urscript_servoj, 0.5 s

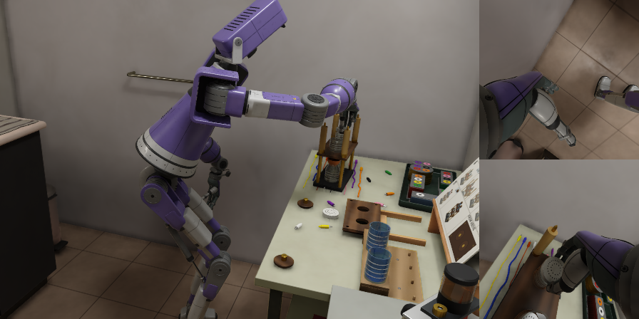R joints 111 3 -76 64 77 -62 1, 598 143 979, 0 0 -100, 53 85 0, 51, tips 15 7 124, 24 73 125, 6 72 124, -10 43 56. L joints -5 24 13 64 43 -59 20, 17 366 485, -53 -61 -59, -30 -52 80, 96, tips 15 12 123, 21 -106 124, 4 -106 125, -13 -107 122. Torso joints 405. Base. Camera 71 -1608 1512, 5 93 -37, 100 -3 5
servoj([1.9414, 0.0610, -1.3295, 1.1199, 1.3436, -1.0779, 0.0231]) # right
rq_move(120) # right
set_thumb([0.015, 0.007, 0.124]) # right
set_index([0.024, 0.073, 0.125]) # right
set_middle([0.006, 0.072, 0.124]) # right
set_ring([-0.010, 0.043, 0.056]) # right
servoj([-0.0821, 0.4135, 0.2344, 1.1126, 0.7583, -1.0315, 0.3427]) # left
rq_move(0) # left
set_thumb([0.015, 0.012, 0.123]) # left
set_index([0.021, -0.106, 0.124]) # left
set_middle([0.004, -0.106, 0.125]) # left
set_ring([-0.013, -0.107, 0.122]) # left
set_torso([0.405])
set_base([0.000, 0.000, 0.0000])

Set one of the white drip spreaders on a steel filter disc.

servoj([1.9269, 0.0621, -1.3337, 1.1205, 1.3334, -1.0659, 0.0220]) # right
rq_move(160) # right
set_thumb([0.016, 0.023, 0.124]) # right
set_index([0.023, 0.064, 0.124]) # right
set_middle([0.006, 0.065, 0.122]) # right
set_base([0.000, 0.000, -0.0001])
